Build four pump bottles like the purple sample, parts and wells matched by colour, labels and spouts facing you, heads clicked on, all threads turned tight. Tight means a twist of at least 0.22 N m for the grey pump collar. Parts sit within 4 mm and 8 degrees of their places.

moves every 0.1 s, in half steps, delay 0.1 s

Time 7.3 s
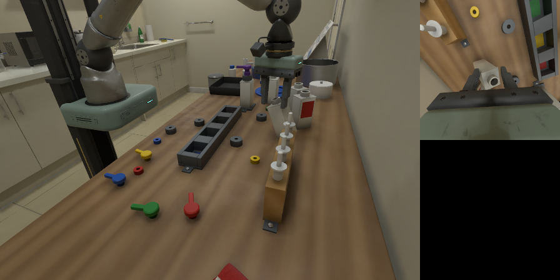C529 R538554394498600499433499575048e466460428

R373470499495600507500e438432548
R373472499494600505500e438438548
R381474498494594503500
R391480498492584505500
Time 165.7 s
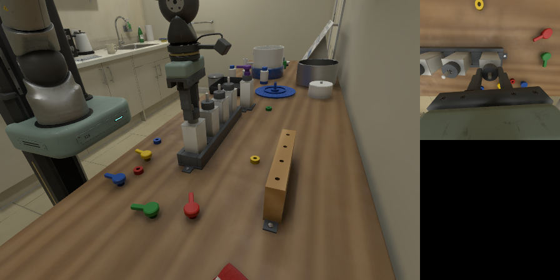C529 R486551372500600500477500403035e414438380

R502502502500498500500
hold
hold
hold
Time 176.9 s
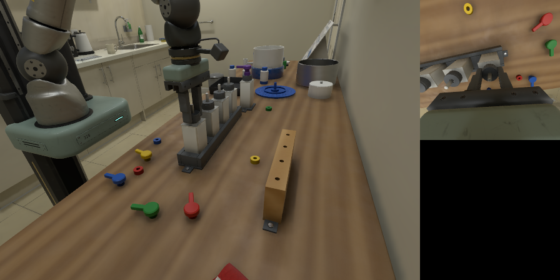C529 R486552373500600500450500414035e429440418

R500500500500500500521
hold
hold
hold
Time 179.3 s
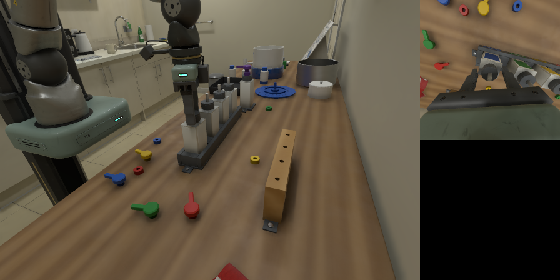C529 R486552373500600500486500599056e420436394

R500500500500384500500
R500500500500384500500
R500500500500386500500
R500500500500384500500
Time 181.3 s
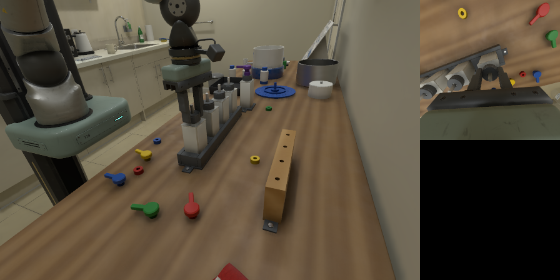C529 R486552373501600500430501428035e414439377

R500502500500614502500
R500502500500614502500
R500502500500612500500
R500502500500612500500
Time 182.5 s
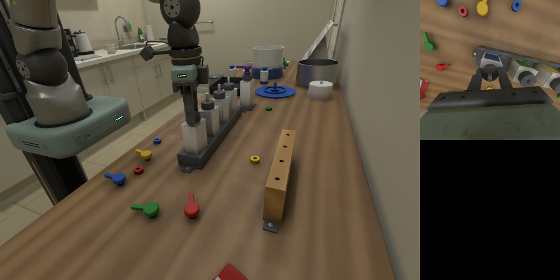C529 R486552372500600500521500598035e420436394

R502502502500614500500
R500502500500612500500
R500502500500612500500
R500502500500614500500
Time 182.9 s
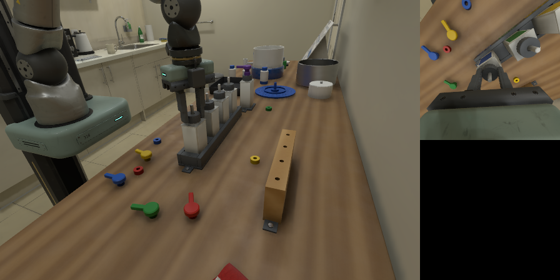C529 R486553373499600500588500548035e422436399

R500502500500612500500
R500502500500612500500
R500502500500612500500
R500502500500614500500
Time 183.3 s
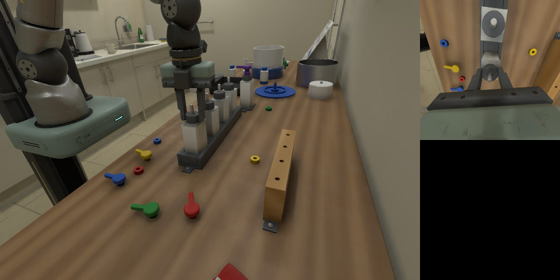C529 R486553373500600501589501455035e425437405

R500502500500614500500
R500502500500612500500
R500502500500612500500
R500502500498606500500
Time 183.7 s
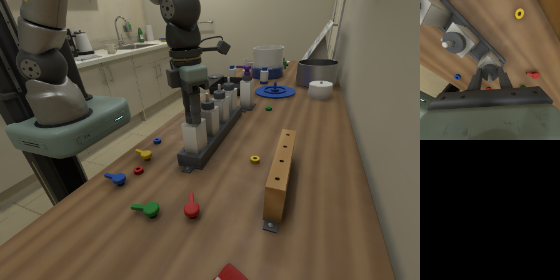C529 R486553373500600501524501403035e427438411

R500502500498594500500
R500500500500566500500
R500500500500532500500
hold
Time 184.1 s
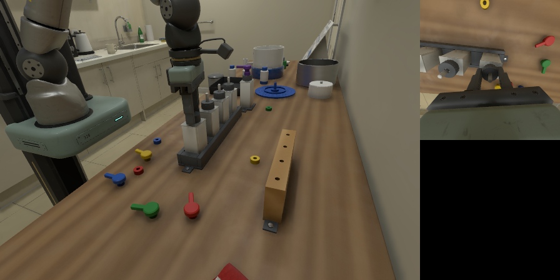C529 R486553373500600500476500403035e428439415

hold
R500500500500524500500
R500500500500544500500
R500500500500532500500
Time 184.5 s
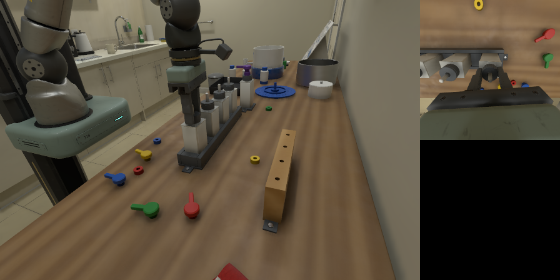C529 R486553373500600500460500408034e429439416

hold
hold
R500500500500504500514
hold
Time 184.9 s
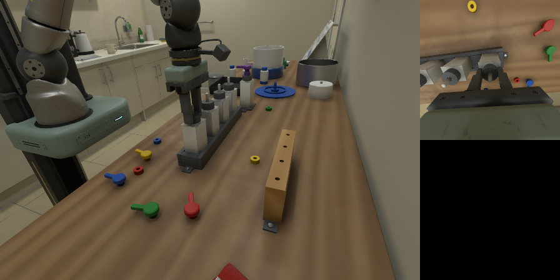C529 R486553372500600500457500410048e429439416

hold
hold
R500496500
R500472500
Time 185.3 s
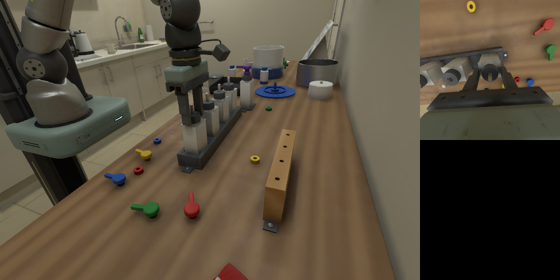C529 R486553373500600500456500410048e429439416

R496450502500496500500
R475458510500480500500
R453482516500462500500
R426520509500442500500
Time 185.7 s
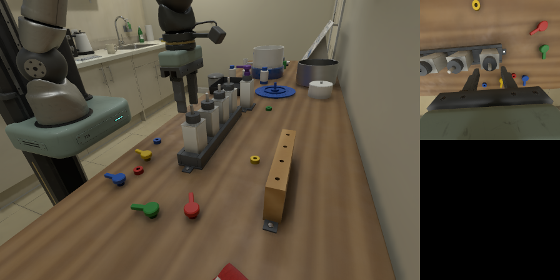C529 R481545375501600500470500405048e419434416

R411554490500426500490
R411572468500422500500
R415578451500424500500
R419580443500424502500
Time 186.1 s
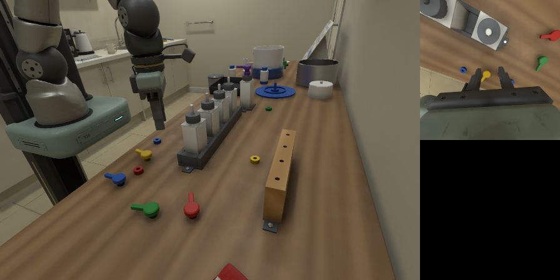C529 R464557370501600500519500402038e415432411

R425578446500428502500
R445570465500450500500
R469558485500472500500
R488534495
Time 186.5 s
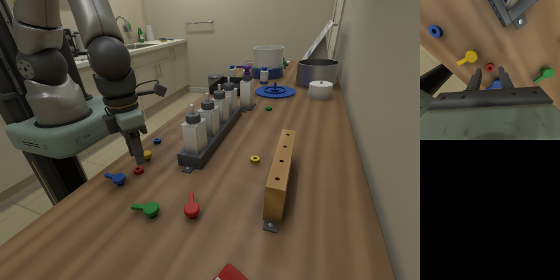C529 R450573361500600501559500419038e421436398

hold
hold
hold
R502518500
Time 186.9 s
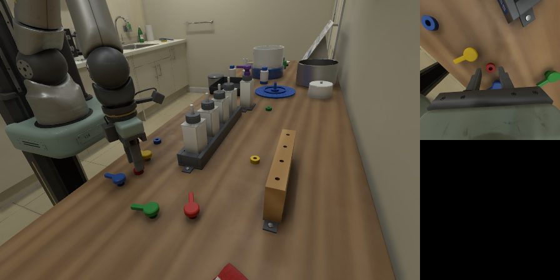C529 R449576360500600500561500421038e423438395

R504536500500500500491
R504528498
hold
hold
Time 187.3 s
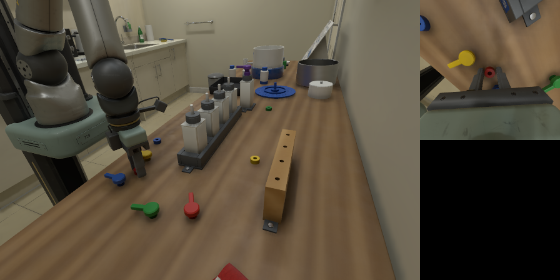C529 R450581360500600500561500421029e427441392

R500500500500500498490
hold
R498500500500500500500
hold
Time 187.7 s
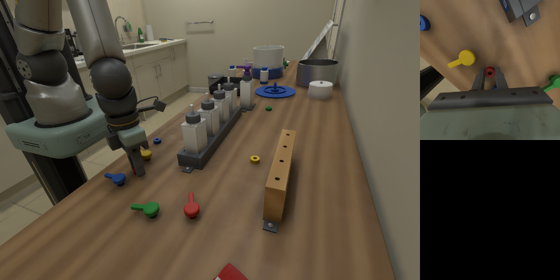C529 R450581360501600500561500421022e427440392

R500500500500500500496
hold
hold
R509470509500490500500
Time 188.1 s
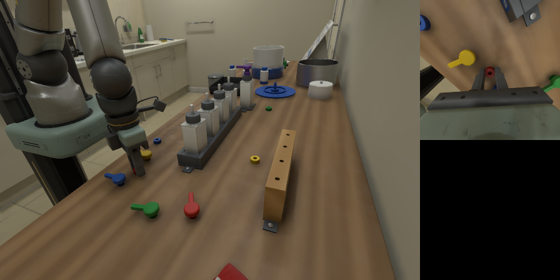C529 R450581360501600500561500421022e427440392

R520440524500476500500
R543426550500450500500
R562426571500428500500
R570428584500416500500
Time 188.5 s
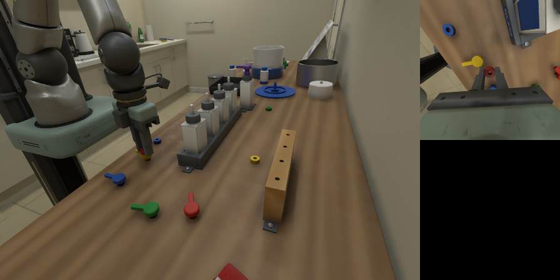C529 R459566370501600500585500448022e417434403

R572430586500414500500
R574430584500414500500
R574430586500414500500
R572436588500412500500
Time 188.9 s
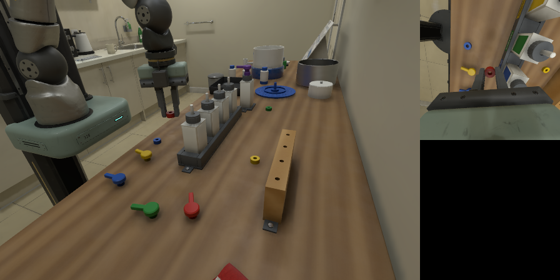C529 R473552387500600500600500503022e411431408

R576444590500410500500
R580454591500408500500
R583464595500404502500
R583472597502402500500
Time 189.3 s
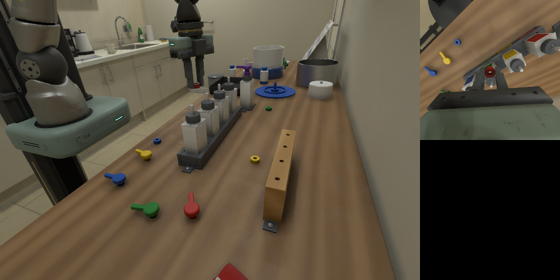C529 R492539410500600500567501574022e416432412

R583476597502400500500
R579480593500404500500
R574486586500412498500
R549506560502440498500
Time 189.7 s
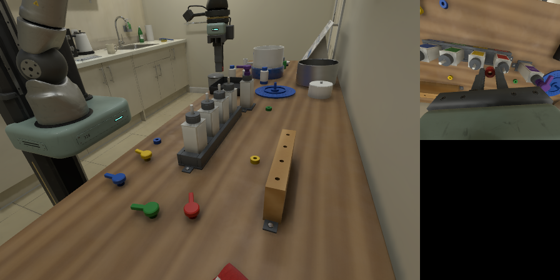C529 R507535428499600500509500600022e425437415

R527526532502468500500
R511522513500488500500
hold
R498500498500500498500
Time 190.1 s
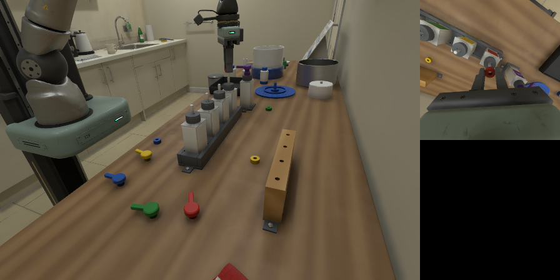C529 R513539435499600500486500599022e433442416

hold
hold
R500510498
R500520498
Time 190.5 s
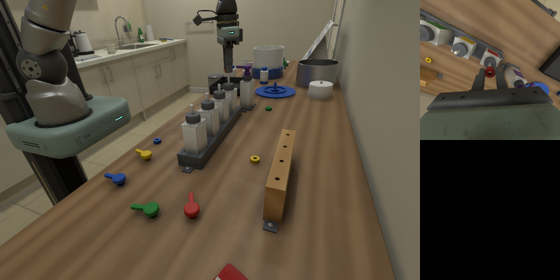C529 R513539435500600500486500599022e433442416

R500522498
R500520500
R500524500
R500528500
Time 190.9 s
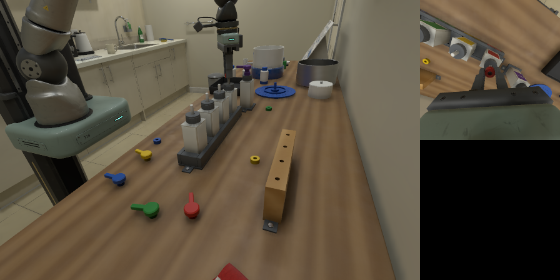C529 R513544434500600500486500599022e435443416

R500524500
R500516500
R500508500
hold
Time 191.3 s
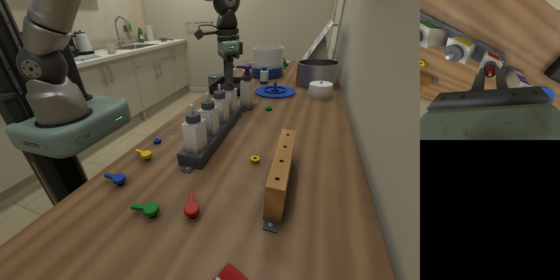C529 R513548434500600500486500599022e436444417

hold
R500500500500500502513
hold
R500500500
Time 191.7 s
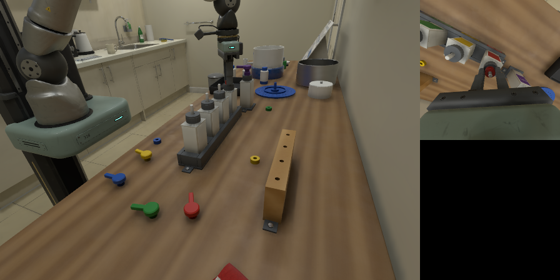C529 R513548434499600500486500599035e436444417

hold
R500496500
R502476500
R508458503
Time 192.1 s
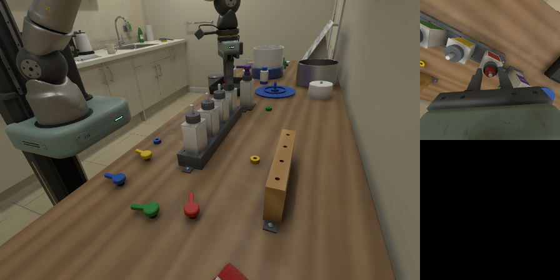C529 R513546434499600500486500599035e436444416

R527466512
R550486520500500500503
R579506529
R596520536
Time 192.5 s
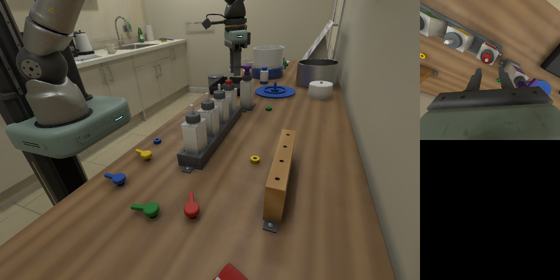C529 R521542437499600500486500599038e438446417

R600530539
R592538536
R575562530
R558586523
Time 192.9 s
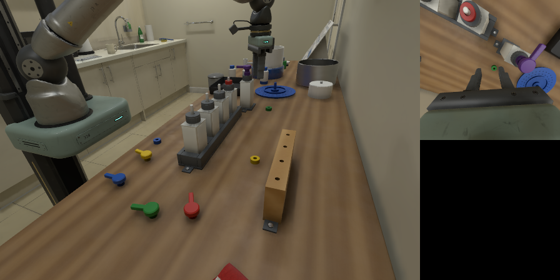C529 R543551446499600500486500599038e459470424

R548598518
R542600516
R529584511
R514560505
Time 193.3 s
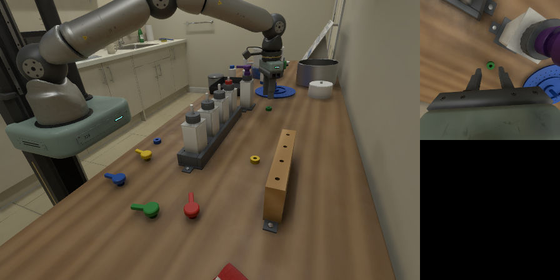C529 R551570449499600500486500599038e467485427

R504530502
R502510500
hold
hold
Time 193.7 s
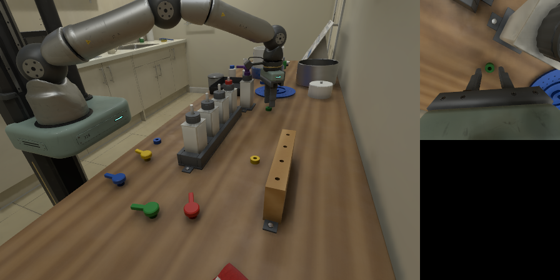C529 R552576450499600500486500599038e469492428

R498520500
R498536500500500498491
R500528498
R498508498500500500490
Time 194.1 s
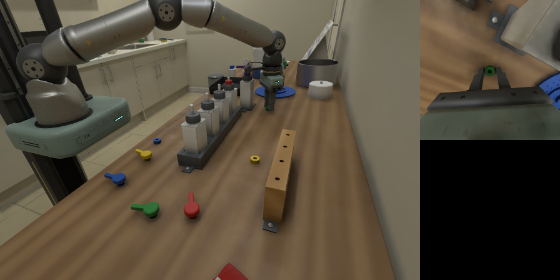C529 R552581450500600500486500599029e469493428

hold
hold
hold
R493470493500502500496
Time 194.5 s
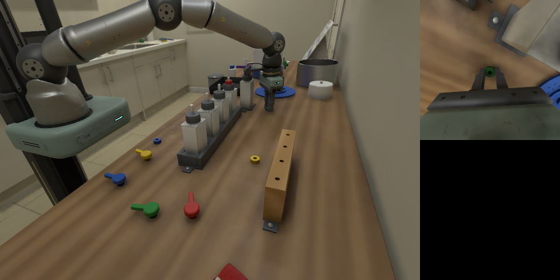C529 R552581450500600500486500599022e469493428

R480438482500504500500
R460416459500508500500
R443414443500510500500
R428418430500512500500
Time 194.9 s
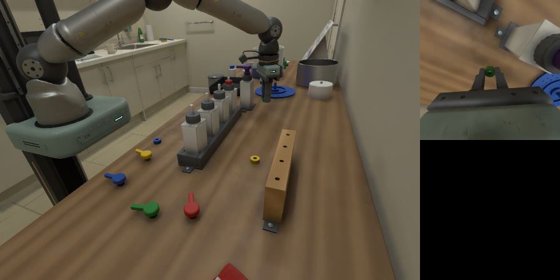C529 R544565441501600500492500600022e461473423

R421430423500514502500
R419436419500514502500
R419436419500514502500
R417436421500514502500
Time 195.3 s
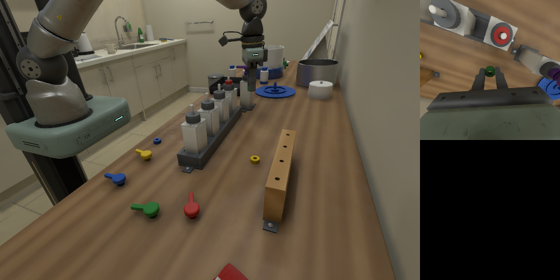C529 R526550424501600500502500600022e445452414

R419438421500514502500
R416444417500516502500
R414452413500516502500
R416466415500514502500
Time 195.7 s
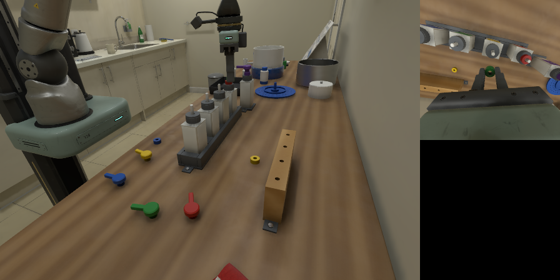C529 R510539408501600501512499599022e431441409

R423480424500514502500
R447504448500510500500
R471524470
R489522487498502502500
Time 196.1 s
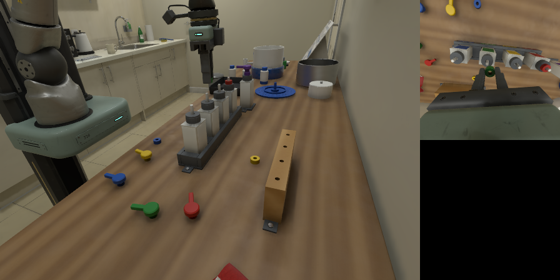C529 R496537394501600501521499598022e418434405

hold
hold
hold
R500510502
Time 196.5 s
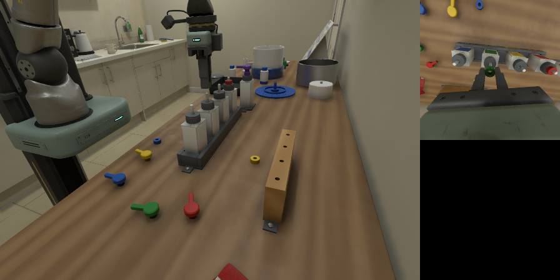C529 R495538393500600500522500598022e418434405

R500520504
R500524502
R500522500
R500522500
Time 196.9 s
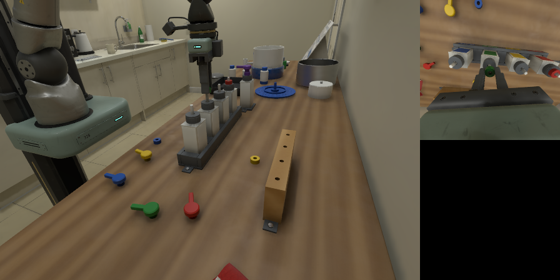C529 R495543394500600500522500598022e420435404

R500526500
R500524500
R500516500
R500508500
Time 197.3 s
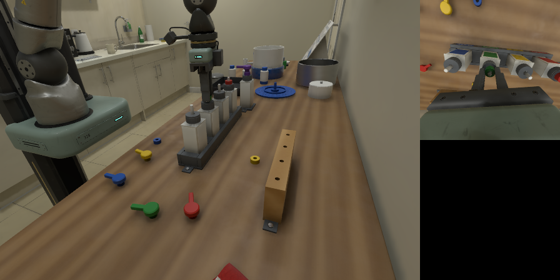C529 R495548394500600500522500598022e423436404

hold
hold
R500500500500500500513
hold
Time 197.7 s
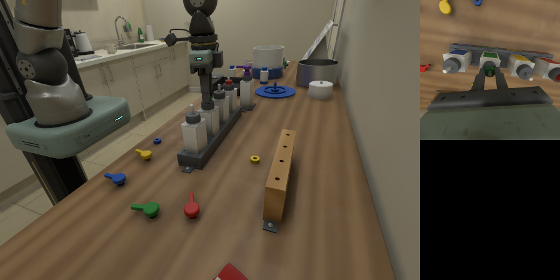C529 R495548394500600500522500598035e423436404

hold
hold
R500496500
R502472498
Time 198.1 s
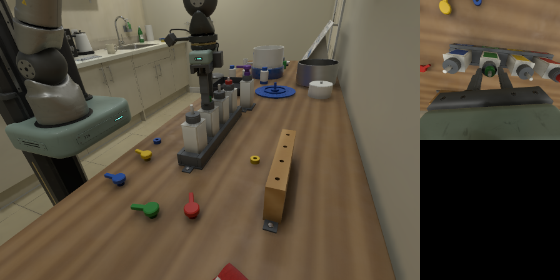C529 R495548394500600500522500598035e423436404

R507450491
R524458474
R544486456500500500503
R557532445
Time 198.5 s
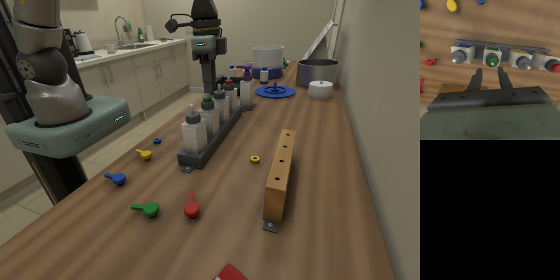C529 R499540390500600500521500598035e421435403

R561568438
R563586436
R563588436
R563590436500498498500
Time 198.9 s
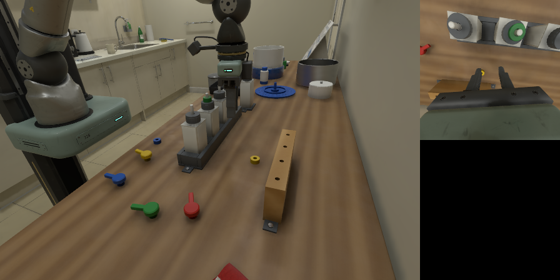C529 R514557375500600500521500598038e441450394

R561590440
R542580458
R522564478
R509534493
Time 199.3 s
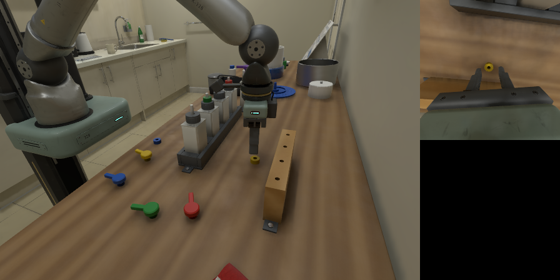C529 R523573365500600501521499598038e451462388

hold
R500500500
hold
R500500500
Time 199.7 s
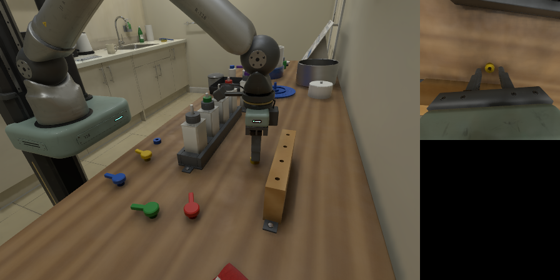C529 R524576365500600500521500598038e453465387

hold
R500510500
R498528500
R498530500500500500491
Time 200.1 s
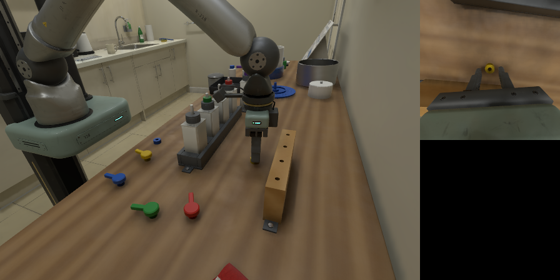C529 R524579365500600500521500598038e454467387

R498516500
hold
hold
R500500500500500500490
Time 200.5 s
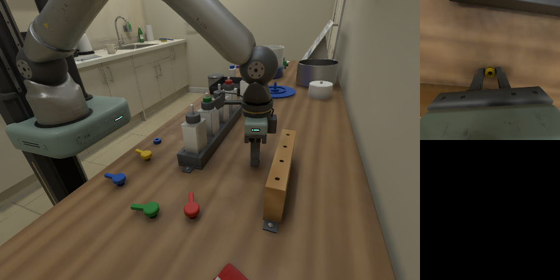C529 R524581365501600500521500598029e454468387

hold
hold
hold
R500500500500500500496
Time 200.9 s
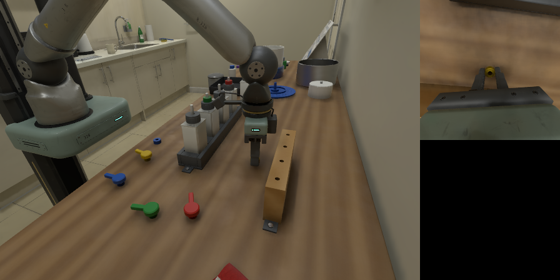C529 R524581365501600500521500598023e454467386

hold
hold
R495476510
R490450527
